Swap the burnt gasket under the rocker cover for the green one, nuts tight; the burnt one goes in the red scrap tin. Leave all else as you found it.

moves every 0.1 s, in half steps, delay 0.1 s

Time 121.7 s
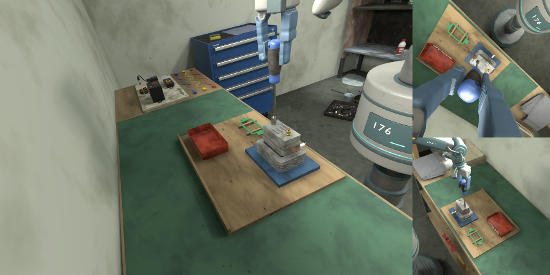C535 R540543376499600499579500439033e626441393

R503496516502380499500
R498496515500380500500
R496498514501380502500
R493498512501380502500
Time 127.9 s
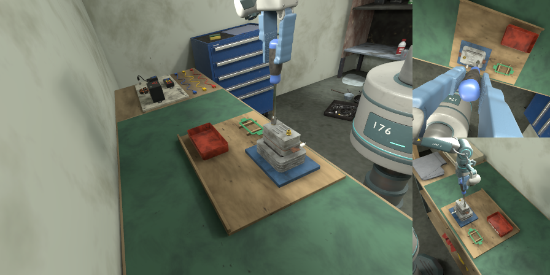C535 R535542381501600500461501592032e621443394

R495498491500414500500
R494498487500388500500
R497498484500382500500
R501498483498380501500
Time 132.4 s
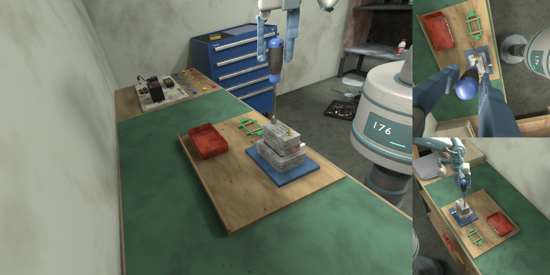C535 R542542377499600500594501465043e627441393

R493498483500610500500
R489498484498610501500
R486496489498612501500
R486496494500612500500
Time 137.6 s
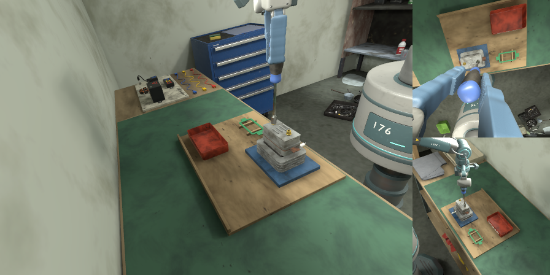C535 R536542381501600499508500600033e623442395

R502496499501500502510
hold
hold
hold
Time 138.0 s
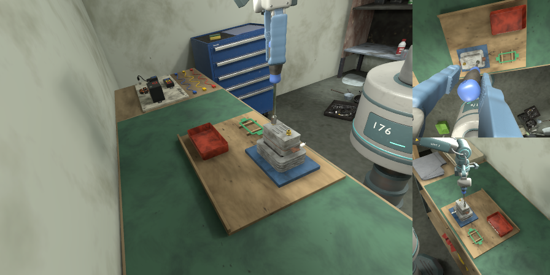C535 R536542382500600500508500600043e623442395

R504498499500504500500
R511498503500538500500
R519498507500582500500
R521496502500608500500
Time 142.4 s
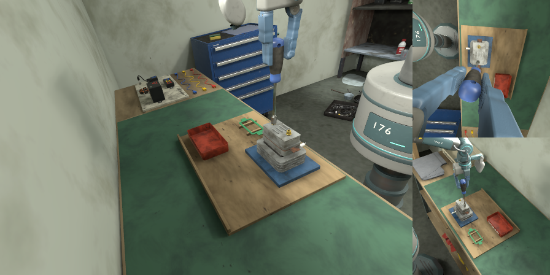C535 R534542376500600501407501464032e620443392

R516498489500386500500
R517498493500386500500
R518498497498386499500
R516498499498388499500
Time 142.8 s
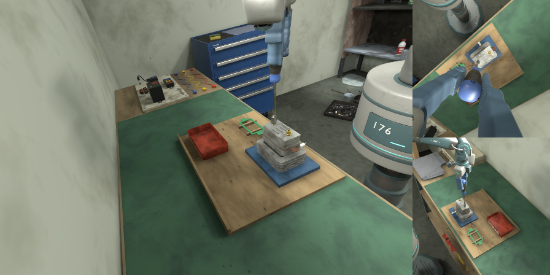C535 R536542374499600501465501406032e623442392

R517498501499388498500
R516498504499386498500
R515498508499386498500
R514498511499386498500
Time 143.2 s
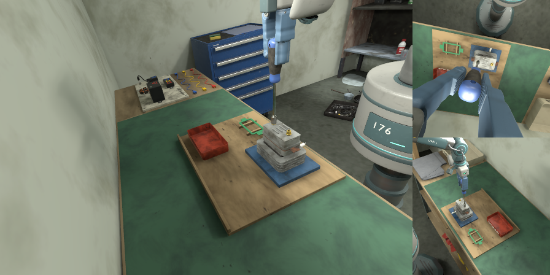C535 R539542375499600501547501412032e626441393

R510498514499386498500
R508498514499388498500
R505498515499388498500
R502498514502386499500
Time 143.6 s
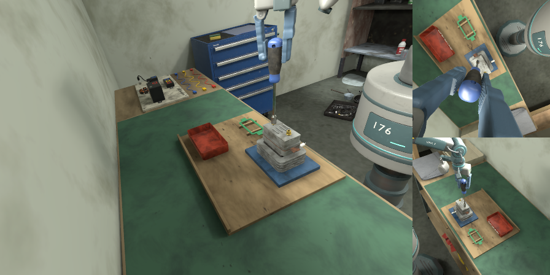C535 R541542378499600499597501477032e627441394

R498498513502386499500
R495498512502386499500
R493498511500386500500
R490498509500386500500
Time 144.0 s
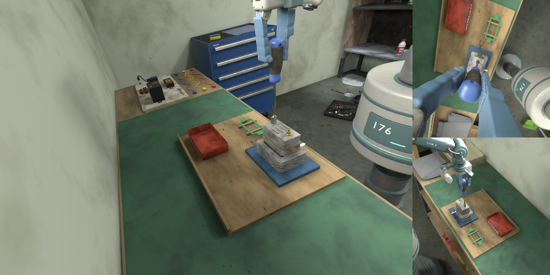C535 R539542380500600500582500558032e626441395

R489498505500386500500
R489498503500390500500
R494498500500426500500
R500498500500470500500
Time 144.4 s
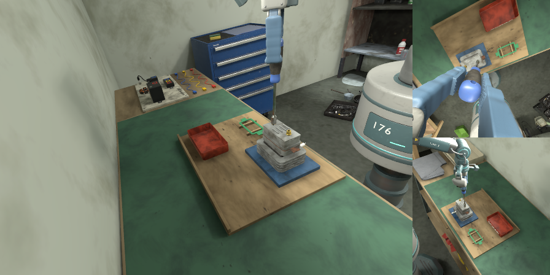C535 R536542382501600500515500599032e623442394

hold
hold
R506498498500520500500
R508498498500540500500
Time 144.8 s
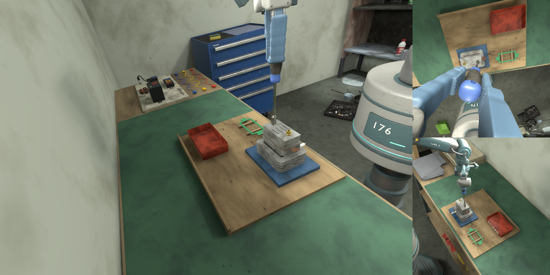C535 R536542382501600500510500599032e623442394

R508498498501548502500
R508498498501548502500
R510498499500548500500
R508498500500546500500
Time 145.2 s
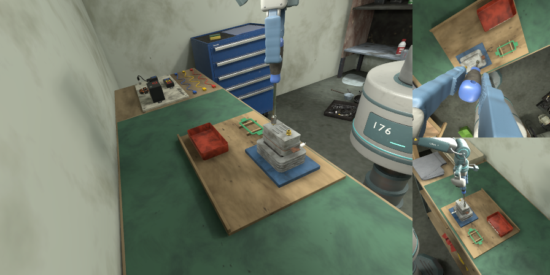C535 R538542381500600500544500590032e625441394

R506498500500532500500
R504496499500514500500
R504494499500500500500
R502486499500492500500
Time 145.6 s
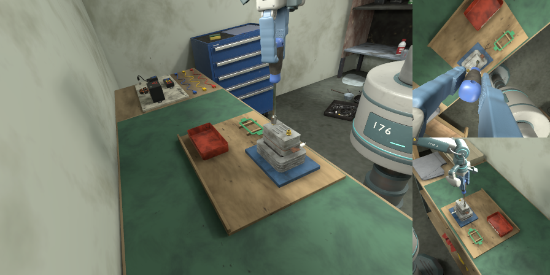C535 R538542381500600500561500580032e625441395

R496472495505494503500
R487462485512504505500
R466464464527516513500
R448476445539524520500
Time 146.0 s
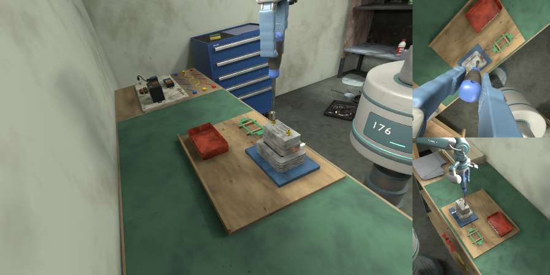C535 R536536379498600506561496579032e625442392

R438486431545526526500
R436490432547526530500
R438492433545526532500
R438496433544526535500
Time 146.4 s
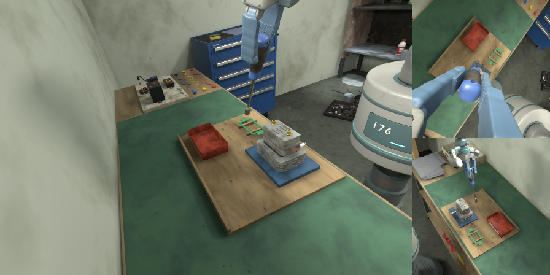C535 R522534365484590541577486562032e613449376

R439508435542524537500
R441524436541520538500
R451552448534516531500
R464576463526510526500
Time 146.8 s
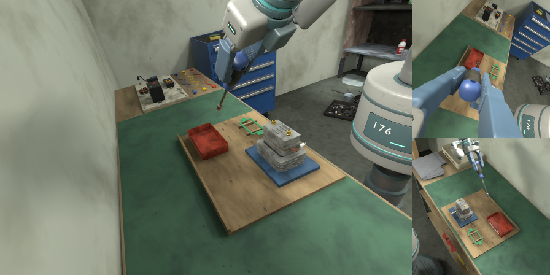C535 R511536352473570566588490546032e602461361

R477592480515506516500
R489600491507502510500
R494604495504502507500
R494604495506502505500
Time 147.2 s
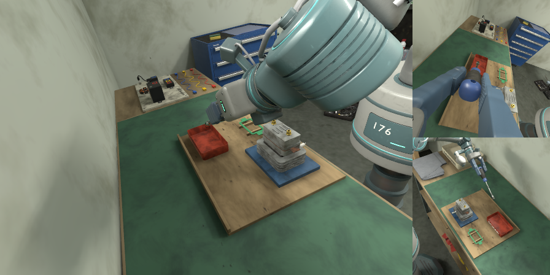C535 R505558345468555577592498539032e591481347

R494604493506502505500
R494600493504500505500
R496582495503500503500
R499562498501500504500
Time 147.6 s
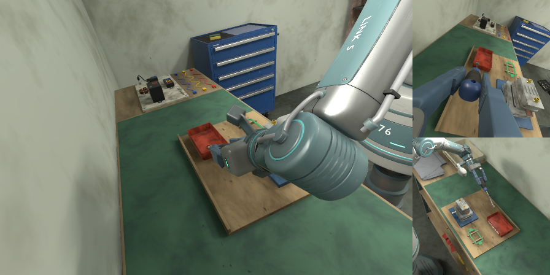C535 R503580343468551580592499538032e585496341

R500548500501500502500
R502540499
R505540494
R507540488
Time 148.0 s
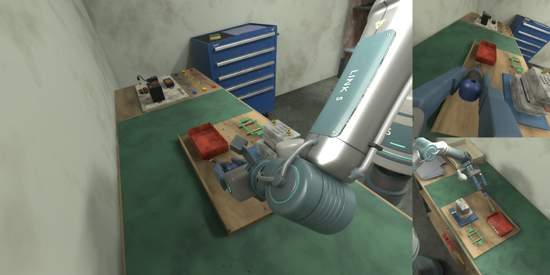C535 R503591342467550580593500538032e583503339

R510542484
R508544485
R507546489
R506546492
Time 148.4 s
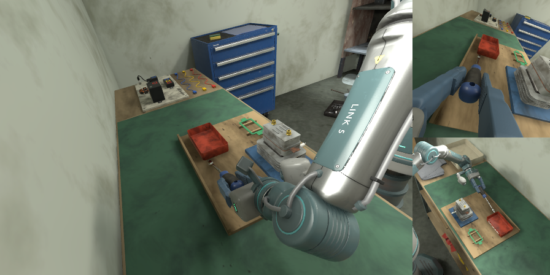C535 R504600339467549581593500538031e583511335

R505542494
R503534495
R504530499
R502524501
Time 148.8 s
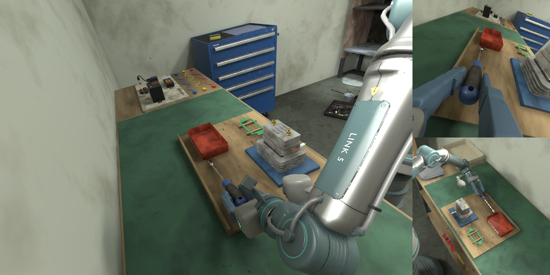C535 R505608337467549581593500538031e582517334

R501516502
R501504502498500499510
hold
hold
